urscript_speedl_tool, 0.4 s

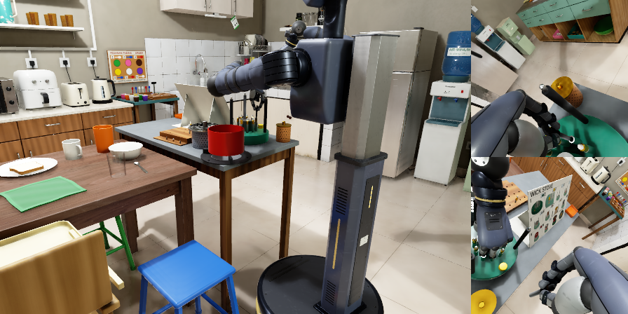R 240 95 1688, 12 99 -8, -83 14 54, 1, tips 15 39 124, 24 53 125, 7 58 125, -10 43 56, -22 42 51. L 108 269 1592, -2 100 0, -95 -2 -32, 2, tips 16 -39 124, 24 -55 126, 7 -55 125, -10 -41 57, -21 -41 52. Base. Camera 1248, 0 32 95, 100 0 0

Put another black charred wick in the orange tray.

speedl(in_tool([0.000, 0.000, -0.001, 0.00, 0.00, 0.00]), a=5) # right
rq_move(255) # right
set_thumb([0.000, 0.000, 0.000]) # right
set_index([0.000, 0.000, 0.000]) # right
set_middle([0.000, 0.000, 0.000]) # right
set_ring([0.000, 0.000, 0.000]) # right
set_little([0.000, 0.000, 0.000]) # right
speedl(in_tool([0.000, 0.001, -0.077, 0.00, 0.00, 0.00]), a=5) # left
rq_move(255) # left
set_thumb([0.000, 0.000, 0.000]) # left
set_index([0.000, 0.000, 0.000]) # left
set_middle([0.000, 0.000, 0.000]) # left
set_ring([-0.002, -0.003, -0.003]) # left
set_little([-0.001, -0.002, -0.002]) # left
set_base([0.000, 0.000, 0.000])
